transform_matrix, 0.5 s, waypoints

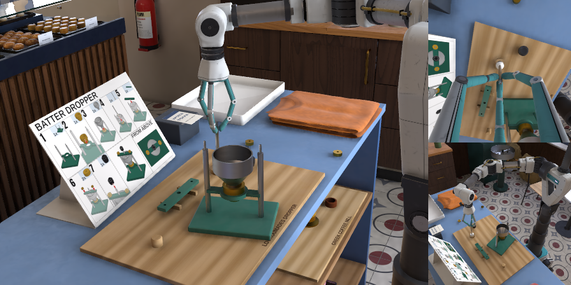R 646 -146 153, 0 0 -100, -100 9 0, 7, tips 0 -9 200, 10 6 200, -9 5 200. Base. Camera -232 905 765, 58 -69 -43, -78 -63 -5
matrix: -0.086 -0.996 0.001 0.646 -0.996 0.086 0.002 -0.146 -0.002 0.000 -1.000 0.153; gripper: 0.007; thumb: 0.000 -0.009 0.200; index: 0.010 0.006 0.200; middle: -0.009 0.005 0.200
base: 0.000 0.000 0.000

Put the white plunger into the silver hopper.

matrix: -0.086 -0.996 0.000 0.645 -0.996 0.086 0.001 -0.144 -0.001 0.000 -1.000 0.176; gripper: 0.001; thumb: 0.000 0.004 0.194; index: -0.007 -0.004 0.193; middle: 0.008 -0.004 0.193
